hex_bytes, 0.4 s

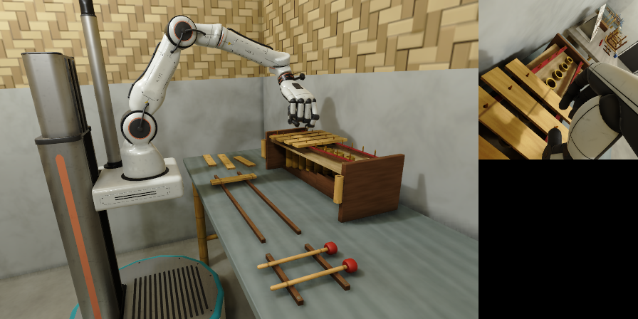R 240 208 1080, -3 100 -2, 46 -1 -89, 23, tips 23 35 155, 24 97 156, 9 62 105, -14 57 93, -31 55 84. Base. Camera 434, -1 29 96, 100 4 0

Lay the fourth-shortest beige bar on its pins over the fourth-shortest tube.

64537188F79979D526D41800800800800800800800800800800800800800800800800800800
